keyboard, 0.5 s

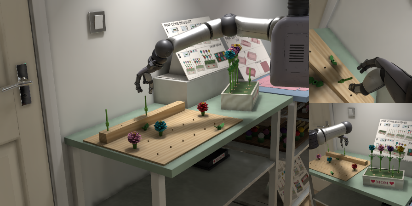R -57 396 1589, 0 100 0, -77 0 63, 41, tips 12 13 105, 20 67 105, 5 66 105, -8 34 55. Base. Camera 1311, -1 27 96, 100 5 0

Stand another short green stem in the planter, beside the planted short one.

> d1 f64 s1 e1 x18 thumb 0 9 0 index 0 -9 0 middle 0 -10 0
